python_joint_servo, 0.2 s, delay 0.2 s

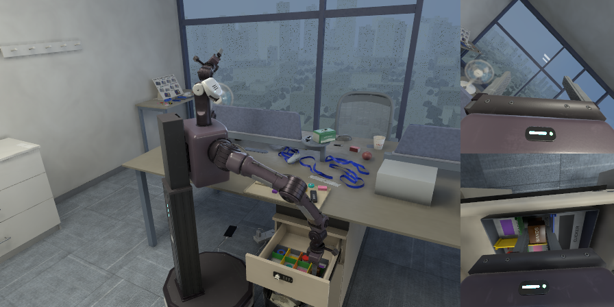R joints 64 49 -121 66 -37 2 -13, 430 -401 45, 0 0 -100, -81 -59 0, 33. L joints 78 57 0 133 -2 -108 56, 295 441 999, 56 77 30, 46 -60 65, 110. Torso joints 596. Base. Camera -390 -1376 1179, 35 86 -38, 92 -40 -5
right.servo_j([1.122, 0.853, -2.108, 1.151, -0.649, 0.041, -0.225])
right.gripper.move(0.033)
left.servo_j([1.354, 1.000, -0.005, 2.322, -0.034, -1.890, 0.984])
left.gripper.move(0.110)
torso.move(0.596)
base.move(0.000, 0.000, 0.000)

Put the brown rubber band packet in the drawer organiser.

right.servo_j([1.073, 0.806, -2.104, 1.072, -0.619, 0.065, -0.229])
right.gripper.move(0.037)
